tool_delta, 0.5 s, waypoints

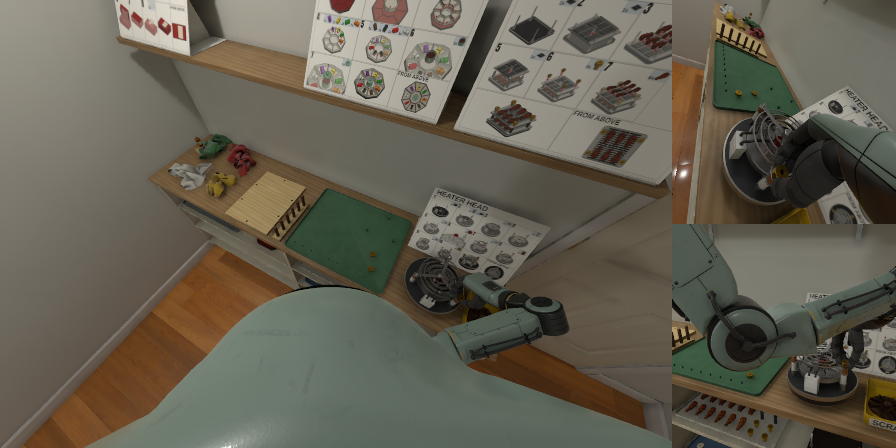R 442 796 228, 0 100 0, -32 0 95, 16, tips 19 38 148, 31 72 150, 8 74 149, -13 49 76. Base. Camera 1807, 0 83 56, 100 0 0

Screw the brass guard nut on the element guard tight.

R500500500500499574485t502514496i499492498m500495498r500501494 B500500500
